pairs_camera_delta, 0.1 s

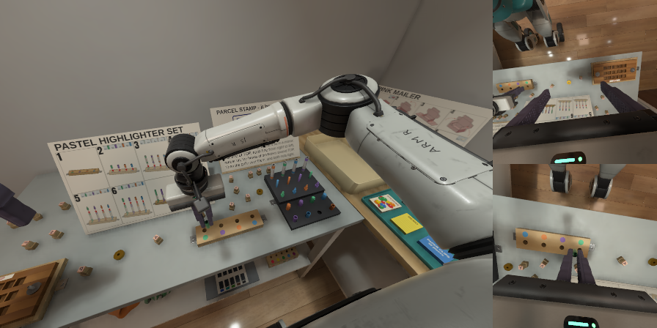R -119 172 492, 1 74 67, -95 21 -23, 12. L -398 91 226, 0 74 67, -94 22 -24, 128. Base. Head -19 42. Camera 1312, 0 -74 -67

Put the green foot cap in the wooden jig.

R: position x=-14 y=+10 z=+7 rotation rx=+0.3 ry=-0.4 rz=+0.3 grip=-11 | L: position x=+0 y=+0 z=+0 rotation rx=+0.0 ry=+0.0 rz=+0.0 | base forward=+0 left=+0 turn_left=+0.0 | head pan=+0.2 tilt=-0.1
